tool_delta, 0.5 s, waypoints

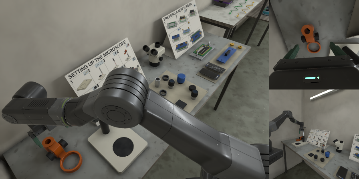R -353 646 381, -1 100 -5, 63 5 77, 110. Base. Camera 1564, -2 72 70, 100 3 0

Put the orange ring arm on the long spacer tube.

R499476531494503486500 B500500500
